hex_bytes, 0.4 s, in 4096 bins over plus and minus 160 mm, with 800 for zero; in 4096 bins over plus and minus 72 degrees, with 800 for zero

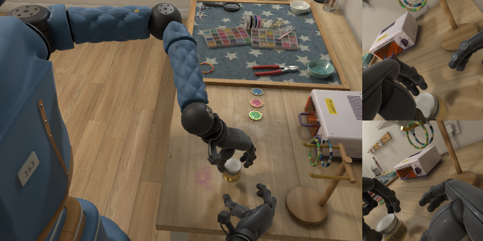R 154 698 427, -20 42 88, 98 0 22, 72, tips 17 3 123, 28 91 125, 6 91 125, -13 40 67. L 137 685 512, 0 100 0, -94 0 -35, 50, tips 17 -14 123, 27 -80 125, 6 -80 125, -13 -40 66. Camera 742, 0 71 70, 100 1 0

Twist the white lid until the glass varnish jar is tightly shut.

80080080080080080041C8008008008008008008008008008008008007F98008038008008009558067C18008048448008008457FF800800800
